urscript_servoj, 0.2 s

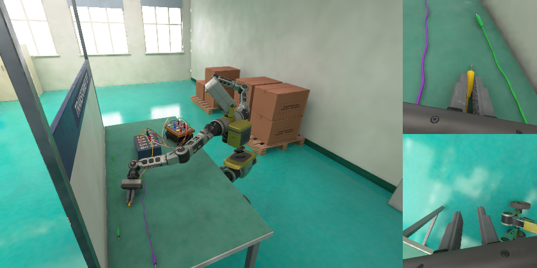R joints 139 47 -116 83 108 -109 -76, 450 -338 262, 6 -20 -98, -97 -26 0, 24. L joints 126 104 -129 50 30 -81 -87, 56 869 15, -58 58 -57, 71 71 0, 10. Torso joints 268. Base. Camera -777 1205 858, 60 -66 -46, -73 -68 2
servoj([2.4343, 0.8218, -2.0329, 1.4451, 1.8902, -1.8977, -1.3344]) # right
rq_move(198) # right
servoj([2.2038, 1.8124, -2.2579, 0.8710, 0.5290, -1.4063, -1.5109]) # left
rq_move(231) # left
set_torso([0.268])
set_base([0.000, 0.000, 0.0000])

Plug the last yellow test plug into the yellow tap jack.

servoj([2.1912, 1.8230, -2.2013, 0.8947, 0.5101, -1.4278, -1.5262]) # left
rq_move(255) # left
set_base([0.000, 0.000, -0.0002])
